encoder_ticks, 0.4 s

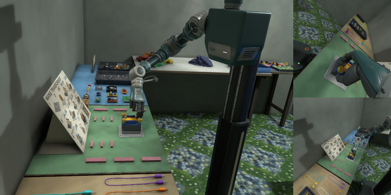R joints -25 60 -7 108 87 -48 -70, 318 -273 87, 4 -1 -100, 35 94 1, 35, tips 15 22 124, 23 72 125, 7 72 125, -10 41 65, -22 40 58. Torso joints 870. Base. Camera 897 803 644, -47 -81 -35, -88 48 7
1763,2730,1972,3277,3040,1500,1255,35,15,22,124,23,72,125,7,72,125,-10,41,65,-22,40,58,870,0,0,2048

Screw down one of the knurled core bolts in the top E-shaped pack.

1784,2734,1965,3267,3056,1474,1263,36,15,21,124,23,72,125,7,72,125,-10,41,65,-21,39,59,870,0,0,2048
